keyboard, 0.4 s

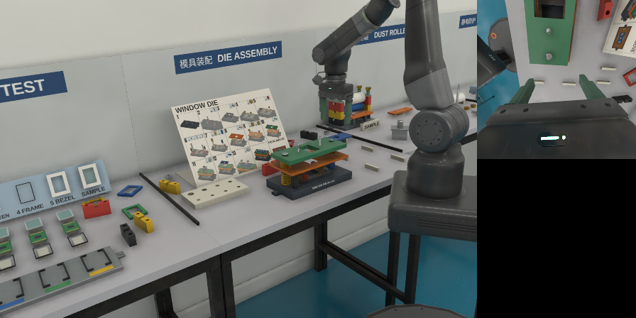R 305 404 1403, -1 100 -1, -65 0 76, 91. Base. Camera 600, -2 35 94, 100 7 0

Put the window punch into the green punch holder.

> d73 f12 w64 q6 x11
